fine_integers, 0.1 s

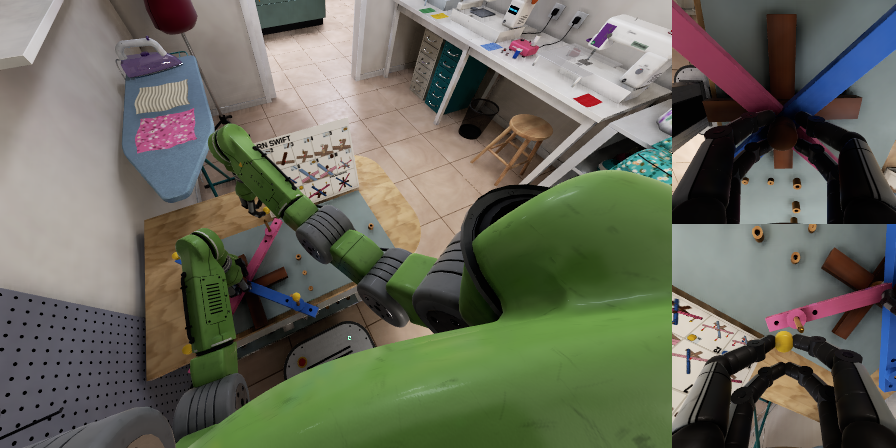R 583 16 206, 0 0 -100, -54 84 -1, 14, tips 18 -15 145, 18 16 145, -18 6 146, -18 -4 146. L 409 160 103, 1 0 -100, 100 1 1, 21, tips 18 19 146, 18 -18 146, -18 -18 146, -18 20 146. Base. Camera 93 -28 812, 47 -21 -86, -42 -91 0
58316,1583,20559,-8744,30152,-82,1428,1836,-1468,14519,1842,1560,14523,-1842,583,14563,-1842,-352,14605,40939,15956,10297,22037,22315,73,2056,1803,1901,14637,1842,-1755,14608,-1842,-1785,14609,-1842,1990,14617,0,0,0

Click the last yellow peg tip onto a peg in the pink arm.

58884,4110,20376,-8805,30085,3,54,1836,929,13231,1842,-1873,12550,-1842,-2853,12131,-1842,3182,11997,40767,16112,9513,22074,22361,44,2895,1783,2142,14722,1842,-2245,14807,-1842,-2183,14859,-1842,2318,14815,-1,-4,-3
